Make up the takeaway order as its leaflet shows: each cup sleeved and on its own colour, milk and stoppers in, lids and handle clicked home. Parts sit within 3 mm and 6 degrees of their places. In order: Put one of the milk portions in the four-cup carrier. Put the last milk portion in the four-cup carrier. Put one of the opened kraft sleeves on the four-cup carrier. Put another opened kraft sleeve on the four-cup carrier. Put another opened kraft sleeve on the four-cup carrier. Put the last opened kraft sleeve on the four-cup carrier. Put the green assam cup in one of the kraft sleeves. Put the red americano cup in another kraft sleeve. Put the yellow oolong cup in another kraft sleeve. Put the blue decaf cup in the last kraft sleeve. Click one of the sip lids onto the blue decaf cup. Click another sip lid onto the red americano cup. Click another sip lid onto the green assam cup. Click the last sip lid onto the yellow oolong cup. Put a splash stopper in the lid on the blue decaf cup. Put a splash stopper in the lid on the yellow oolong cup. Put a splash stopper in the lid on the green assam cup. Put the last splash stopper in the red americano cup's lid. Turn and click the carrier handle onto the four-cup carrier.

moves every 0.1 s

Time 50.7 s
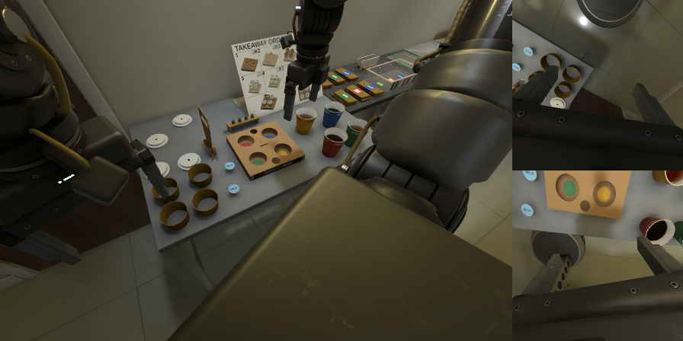C551 R531582373500600500567500574110e581489342 L456564281500600500433500426110e410484238 E452550

hold
E508500
E529501
E560502
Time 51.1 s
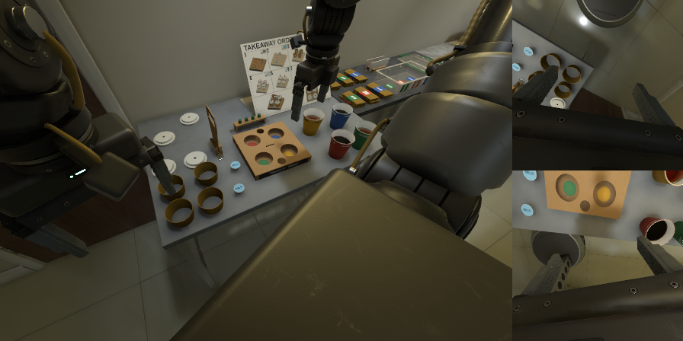C551 R540582371500600500572500570110e588489336 L459564284500600500428500430110e410484244 E456551

E593503
E621504
E640504
E649505
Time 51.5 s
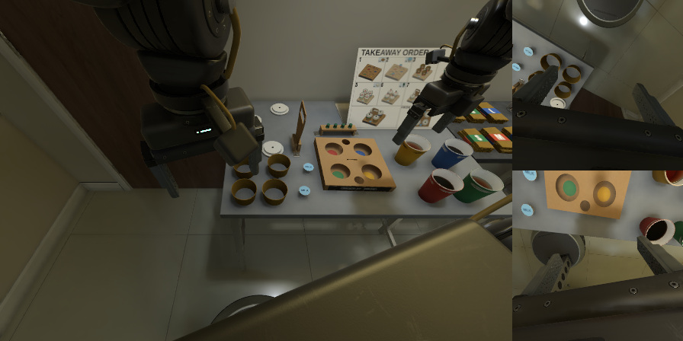C552 R604582333500600500597500526110e628489280 L491563297500600500403500474110e428484286 E485552

E648505
E634504
E610503
E577502
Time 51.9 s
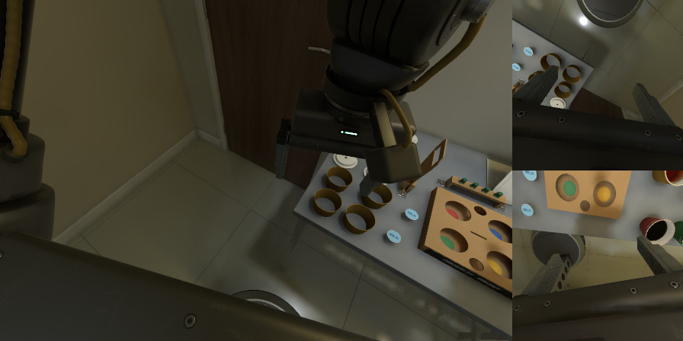C553 R642582263500600500595500470110e635488204 L527563292500600500405500530110e469483316 E517552

hold
hold
hold
hold
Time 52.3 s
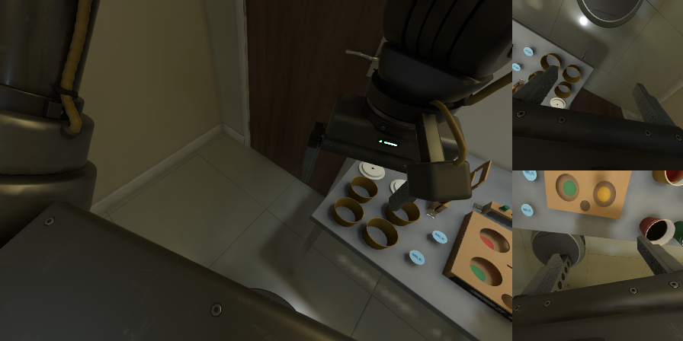C553 R645582248500600500592500461110e631488191 L533563289500600500408500539110e477483319 E523553

hold
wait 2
L496499506500497500500e493496499
L493498512500493500500e485492499
L489498519500489500500e481494504
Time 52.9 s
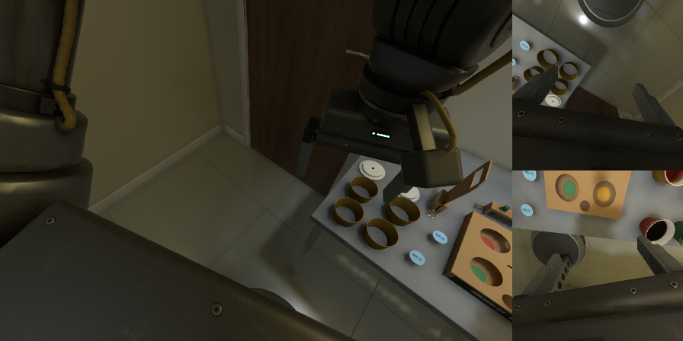C553 R645582248500600500592500461110e631488191 L531562293500600500406500533110e474482319 E523553

L486498523500486500500
L484499527500484500500
L484500528500484500500
L485501525500485500500
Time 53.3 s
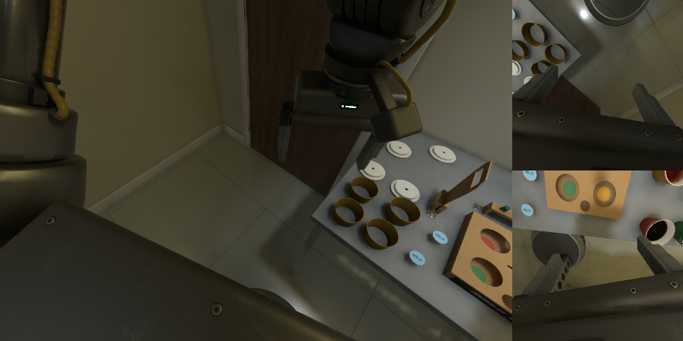C553 R645582248500600500592500461110e631488191 L525562304500600500401500511110e466482324 E523553

L486502522500487500500
L490502516500490500500e487501505
L494501512500493500500e491497500
L497500506
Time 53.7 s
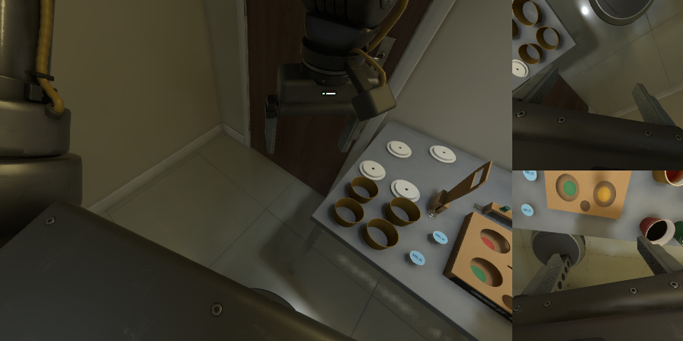C553 R645582248500600500592500461110e631488191 L521563310500600499400500497110e460483326 E523553

hold
hold
hold
B500500499
B500500495
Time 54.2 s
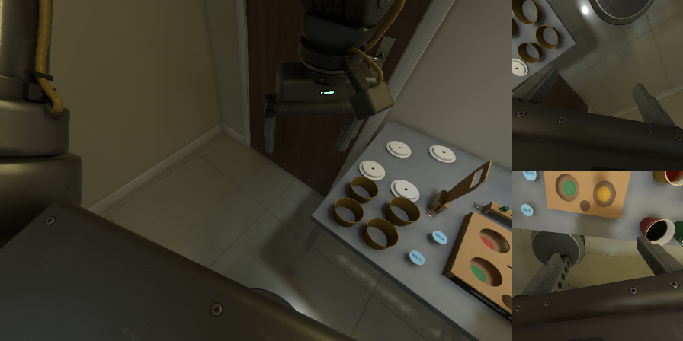C553 R645582248500600500592500461110e631488191 L521563310500600499400500497110e460483326 E523553

B500500488
B500500481
B500500475
R500500499 L501500499 B500500470
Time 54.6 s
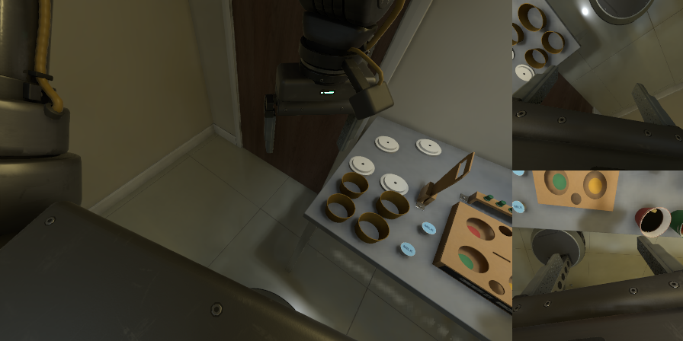C553 R645582248500600500592500461110e632488192 L521563310500600499400500497110e458483326 E523553

B500500464
R500500499 B500500459
B500500454
B500500448
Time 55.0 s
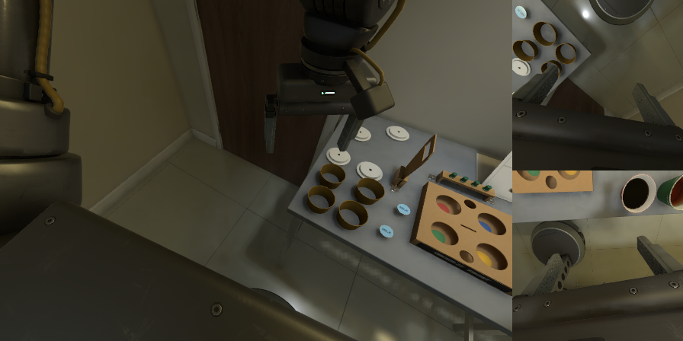C553 R645582248500600500592500461110e632488193 L521563310500600499400500497110e458483325 E523553

R500499499 B500500444
B500500439
B500500435
B500500430
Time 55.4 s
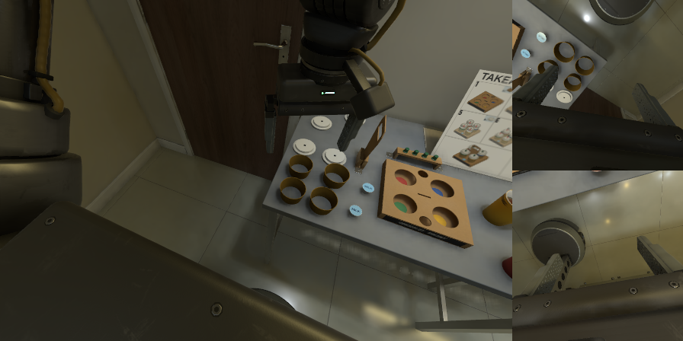C553 R645582248500600500592500461110e632488194 L521563310500600499400500497110e457483325 E523553

R500500499 B500500427
B500500424
L501500499 B500500423
B500500420
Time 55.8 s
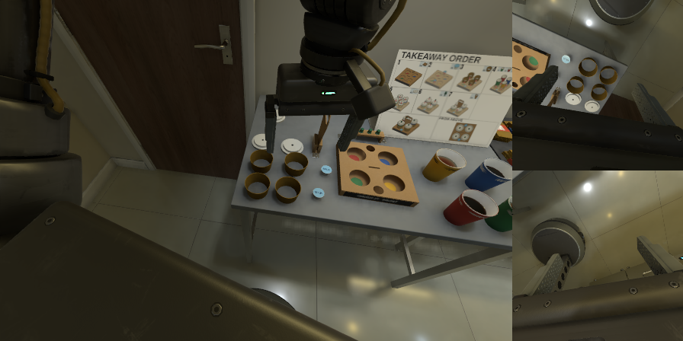C553 R645582248500600500592500461110e632488194 L521563310500600499400500497110e457483325 E523553

B500500418
B500500416
B500500415
B500500414
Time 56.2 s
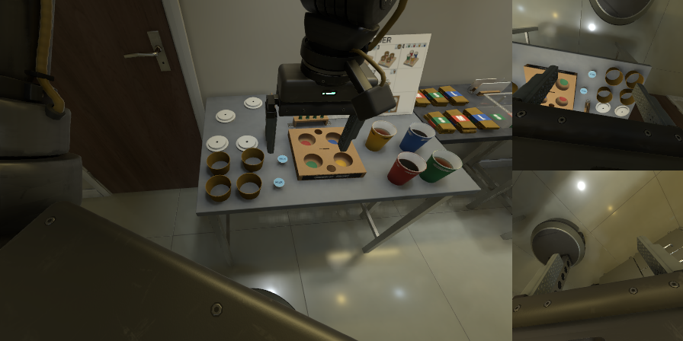C553 R645582248500600500592500461110e632488195 L521563310500600499400500497110e457483325 E523553

B500500414
B500500415
B500500415
B500500416
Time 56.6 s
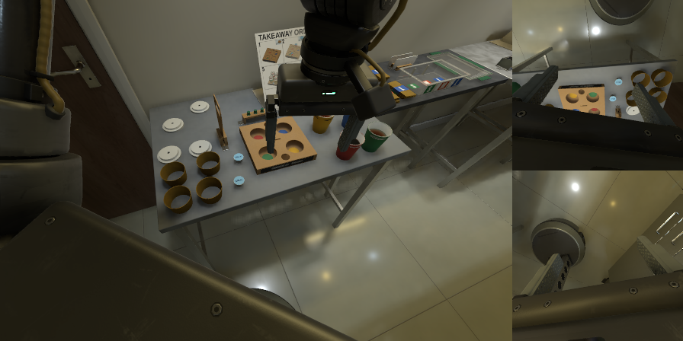C553 R645582248500600500592500461110e632488195 L521563310500600499400500497110e457483325 E523553

B500500417
B500500419
B500500423
B500500424
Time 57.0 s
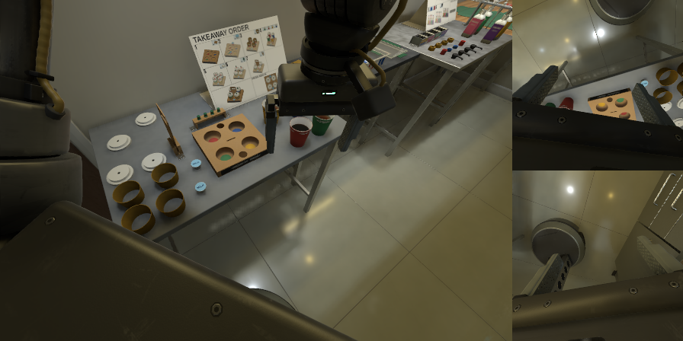C553 R645582248500600500592500461110e632488194 L521563310500600499400500497110e457483325 E523553

B500500429
B500500432
B500500436
L499500500 B500500441
